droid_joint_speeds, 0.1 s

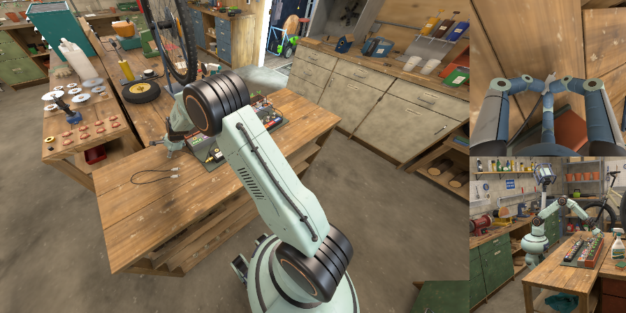R joints -6 40 88 22 15 27, 663 106 898, 48 17 -86, 69 -68 25, 10, tips 0 -14 132, 10 5 130, -12 8 132. Torso joints 267. Base. Camera 34 165 1510, 50 -37 -78, -60 -80 0

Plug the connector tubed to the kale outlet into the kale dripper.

[-0.01, -0.23, -0.03, -0.29, 0.24, 0.31, 1.00, 0.000, 0.000, 0.000, -0.016, -0.011, -0.005, 0.013, -0.008, -0.008, 0.000, 0.000, 0.000, 0.00]
